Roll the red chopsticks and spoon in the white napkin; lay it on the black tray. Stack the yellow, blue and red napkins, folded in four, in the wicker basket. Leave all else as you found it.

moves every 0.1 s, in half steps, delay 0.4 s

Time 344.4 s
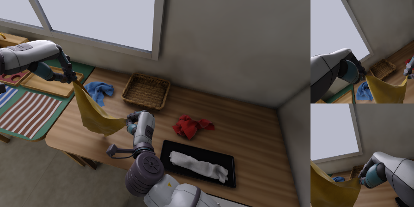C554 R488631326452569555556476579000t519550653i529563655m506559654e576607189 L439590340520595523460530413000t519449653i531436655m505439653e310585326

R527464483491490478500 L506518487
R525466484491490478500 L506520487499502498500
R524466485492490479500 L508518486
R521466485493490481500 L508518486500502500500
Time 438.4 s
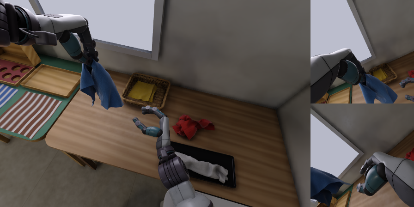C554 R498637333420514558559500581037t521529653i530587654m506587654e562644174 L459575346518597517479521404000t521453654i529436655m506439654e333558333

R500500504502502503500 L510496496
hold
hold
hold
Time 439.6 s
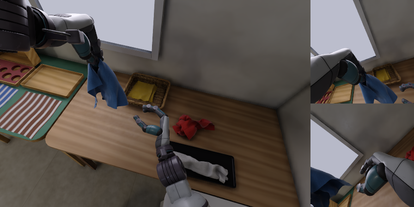C554 R498637336421510561561500579037t521529653i530587654m506587654e558651175 L463574345515597520493521402000t521453654i529436655m506439654e345553335

hold
hold
hold
hold
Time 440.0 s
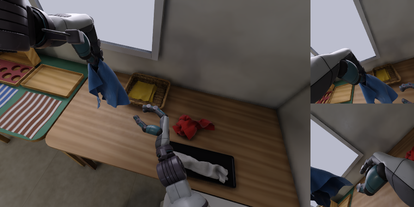C554 R498637336421510561561500579037t521529653i530587654m506587654e558651175 L463574345515597520493521402000t521453654i529436655m506439654e345553335

hold
hold
hold
hold
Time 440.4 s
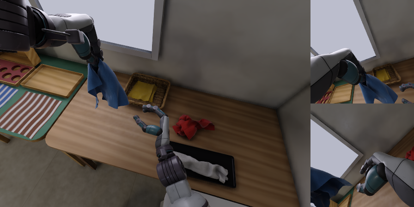C554 R498637336421510561561500579037t521529653i530587654m506587654e558651175 L463574345515597520493521402000t521453654i529436655m506439654e345553335

hold
hold
hold
hold
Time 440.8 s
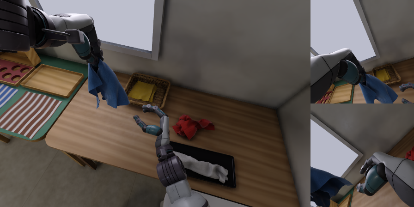C554 R498637336421510561561500579037t521529653i530587654m506587654e558651175 L463574345515597520493521402000t521453654i529436655m506439654e345553335

hold
hold
hold
hold
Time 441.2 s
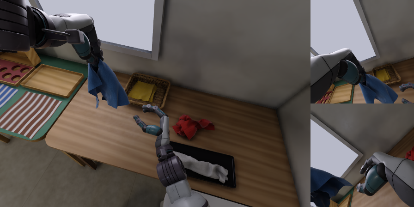C554 R498637336421510561561500579037t521529653i530587654m506587654e558651175 L463574345515597520493521402000t521453654i529436655m506439654e345553335

hold
hold
R491500508
R479500515
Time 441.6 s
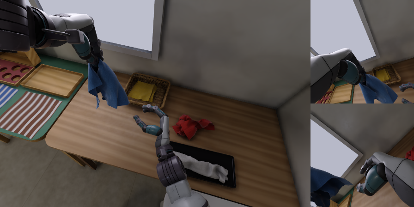C554 R498637336421510561561500579037t521529653i530587654m506587654e558651175 L463574345515597520493521402000t521453654i529436655m506439654e345553335

R473500521
R473500521
R471500522e483518529
R470500523e482518532
R468498524
R466498525
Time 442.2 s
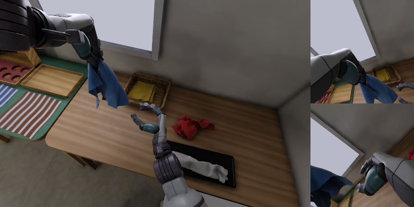C554 R495637338421510561561500579037t521529653i530587654m506587654e556654178 L463574345515597520493521402000t521453654i529436655m506439654e345553335

R465498524 L500500500
R465500524
R470500523
R473498521
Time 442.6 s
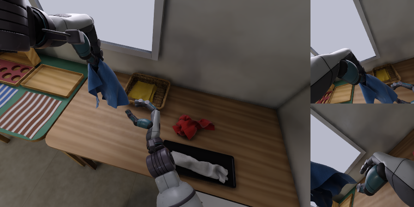C554 R489637343421510561561501579037t521529653i530587654m506587654e552658185 L463574345515597520493521402000t521453654i529436655m506439654e345553335

R474500519
R477500516
R485500509
hold
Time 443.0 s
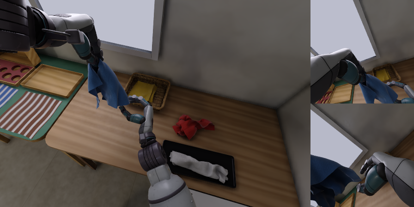C554 R482637348421510561561500579037t521529653i530587654m506587654e546662191 L463574345515597520494521402000t521453654i529436655m506439654e345553335

R500500500
hold
hold
Rt500503500i500499500m500499500
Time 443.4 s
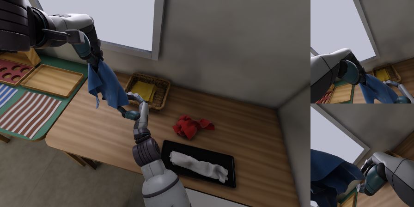C554 R477637352421510561561500579037t521529653i530587654m506587654e542665196 L463574345515597520494521402000t521453654i529436655m506439654e345553335

Rt500506500i500496500m500496500
hold
Rt500505500i500496500m500496500
Rt500504500i500496500m500496500
Ri500496500m500496500
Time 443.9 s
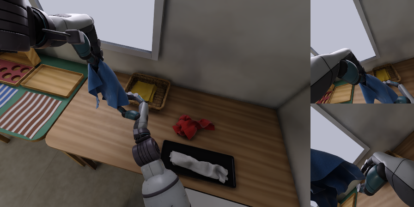C554 R477637352421510561561501579037t521529653i530587654m506587654e542665196 L463574345515597520493521402000t521453654i529436655m506439654e345553335

Rt500504500i500496500m500496500
Rt500504500i500496500m500496500
Rt500504500i500496500m500496500
Rt500504500i500496500m500496500
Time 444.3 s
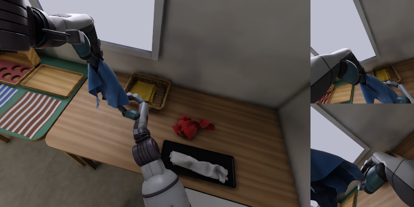C554 R477637352421510561561501579025t521536653i530582654m506582654e542665196 L463574345515597520493521402000t521453654i529436655m506439654e345553335

Rt500504500i500496500m500496500
Rt500504500i500496500m500496500
Rt500504500i500495500m500496500
Rt500504500i500495500m500496500
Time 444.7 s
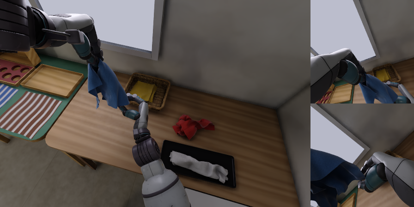C554 R477637352421510561561501579016t522541653i530577654m506577654e542665196 L463574345515597520493521402000t521453654i529436655m506439654e345553335

Rt500504500i500495500m500496500
Rt500504500i500495500m500496500
Rt500504500i500495500m500496500
Rt500504500i500495500m500496500
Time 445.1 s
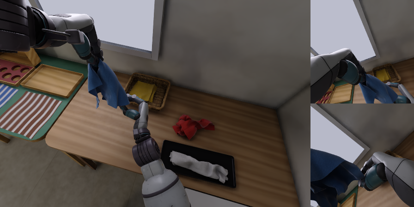C554 R477637352421510561561501579006t522545653i530572655m506572654e542665196 L463574345515597520493521402000t521453654i529436655m506439654e345553335

Rt500506499i500493499m500496500
Rt500507499m500495500
Rt500505499i500495499m500501500
Rt501511497i499491497m500499499
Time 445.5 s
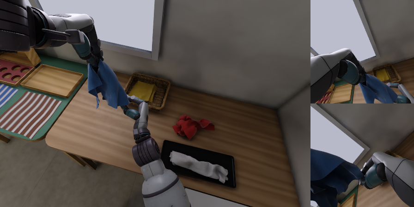C554 R477637352421510561561501579000t522548654i530567655m506567654e542665196 L463574345515597520493521402000t521453654i529436655m506439654e345553335

Rt501517495i499488496m500497498
Rt502520493i499486495m500495498
hold
hold
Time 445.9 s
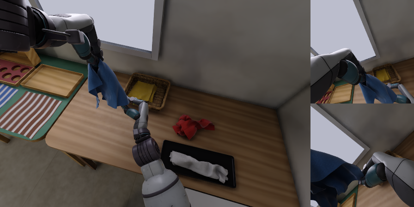C554 R477637352421510561561501579000t521548655i530566656m506563655e542665196 L463574345515597520493521402000t521453654i529436655m506439654e345553335

hold
hold
hold
hold
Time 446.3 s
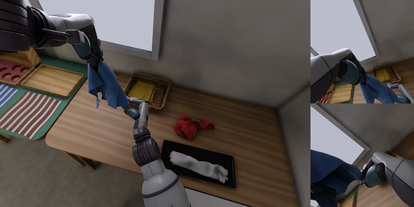C554 R477637352421510561561501579000t520550654i530565656m506562654e542665196 L463574345515597520493521402000t521453654i529436655m506439654e345553335

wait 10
R510494496497500492500 L488504500500500496500
R520488495496500486500e540458501 L477506500497500492500
R524484492496500482500 L471508502496502490500
R522484494496500482500 L472510501495502489500
R522484494495500480500 L474512500495502489500
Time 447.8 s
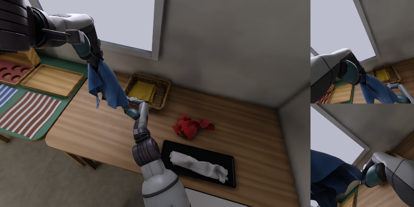C554 R477637352421510561561500579000t520550654i530565656m505562654e542665196 L463574345515597520493521402000t521453654i529436655m506439654e345553335

R523482495493498481500 L475512501495502489500
R522480494493498481500 L473512502495502489500e449518487
R522478494495500480500 L473514502495502489500e447520486
R519476493494500478500 L472514501495502489500e451524486
